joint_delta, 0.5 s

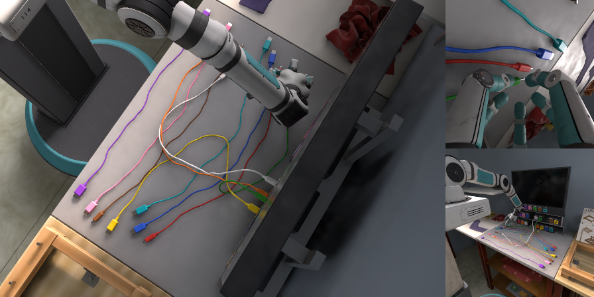R joints -11 93 42 -135 -60 88, 658 267 39, -21 58 -79, 34 80 50, 37, tips 0 -26 147, 25 -8 147, 15 22 147, -15 21 147, -25 -8 147. Torso joints 875. Base. Camera 748 -245 1274, -11 19 -98, 85 53 1

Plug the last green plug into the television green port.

R492526472504504506486t500507500i494502500m495493500r504495500l507503500 B500500500
